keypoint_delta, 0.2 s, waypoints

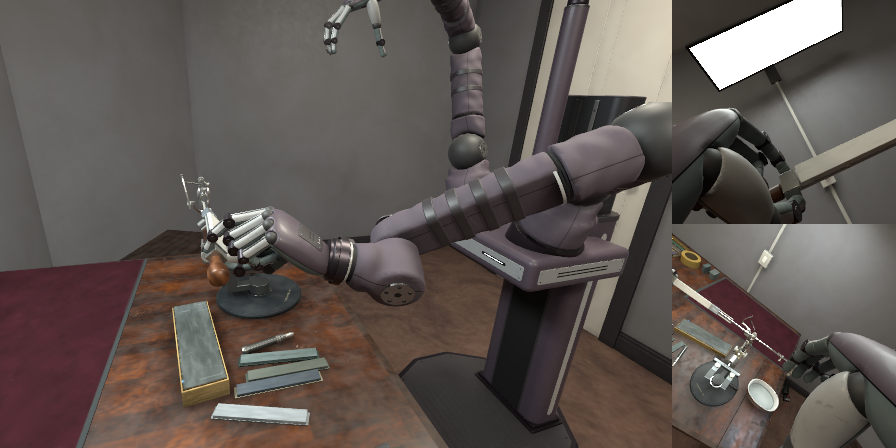R 52 -110 988, 0 100 0, -94 0 -33, 114, tips 15 -24 137, 21 109 141, 4 109 141, -13 110 136, -28 111 118. L -152 219 457, -92 39 -3, 38 92 13, 6, tips 16 -28 139, 15 -62 140, 7 -36 68, -9 -34 59, -22 -34 53. Camera 500, 1 33 94, 100 -4 0

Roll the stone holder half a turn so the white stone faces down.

R500500500501500499501500499 L511538502473419492490426498t504463484i506541477m500498498r500498499l499499499
